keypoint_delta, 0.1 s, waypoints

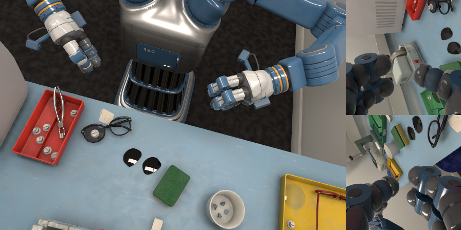R -128 524 333, 58 50 -65, 0 79 61, 8, tips 0 -16 116, 15 14 117, -15 15 117. L 166 476 231, -89 36 -26, 33 93 15, 22, tips 0 23 108, 15 -21 109, -16 -22 109. Camera 719, 13 92 37, 99 -14 0

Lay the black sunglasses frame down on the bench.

R498497501501503502501496497t500501500i500500500m500499501 L500500500501504500498496499t500500500i500501500m500500500
